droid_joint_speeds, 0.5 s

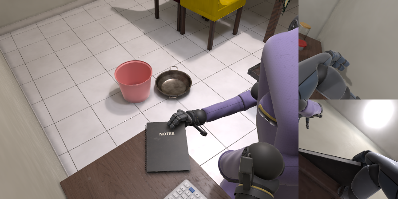R joints 18 3 -22 71 -21 56 34, 524 -23 803, 67 74 -1, 1 0 100, 26, tips 17 20 106, 26 61 106, 7 61 106. L joints 54 -17 21 144 -70 -78 73, 403 484 1139, 79 58 -22, 60 -80 6, 83, tips 17 11 104, 26 -92 107, 7 -92 107. Torso joints 256. Camera 464 568 1608, 16 -66 -73, -98 -16 -6

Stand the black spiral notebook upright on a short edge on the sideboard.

[0.00, 0.00, 0.00, 0.00, 0.00, 0.00, 0.00, 0.88, 0.000, 0.012, 0.000, 0.000, -0.011, 0.000, 0.000, -0.007, 0.000, 0.00, 0.00, 0.00, 0.00, 0.00, 0.00, 0.00, 0.00, 0.000, 0.000, 0.000, 0.000, 0.000, 0.000, 0.000, 0.000, 0.000, 0.000]
